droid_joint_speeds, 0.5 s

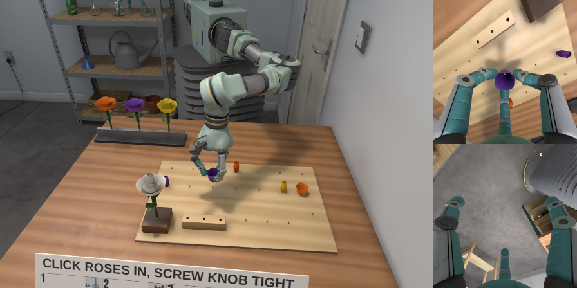R joints -1 136 8 108 -73 97 78, 348 -399 344, 0 0 -100, 0 100 0, 142, tips 0 -82 147, 71 41 147, -71 41 147. L joints 100 98 -92 79 -131 112 -82, 290 719 129, 8 7 -99, 90 -44 5, 32, tips 0 24 146, 21 -12 147, -21 -12 147. Torso joints 311. Base. Camera 492 1307 672, -27 -76 -58, -94 34 0

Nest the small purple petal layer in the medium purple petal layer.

[0.00, 0.00, 0.00, 0.00, 0.00, 0.00, 0.00, 0.00, 0.000, 0.000, 0.000, 0.000, 0.000, 0.000, 0.000, 0.000, 0.000, 0.06, -0.12, 0.16, 0.60, -0.09, 0.38, 0.18, 0.88, 0.000, 0.000, 0.000, 0.000, 0.000, 0.000, 0.000, 0.000, 0.000, -0.001, 0.000, 0.000, 0.000]
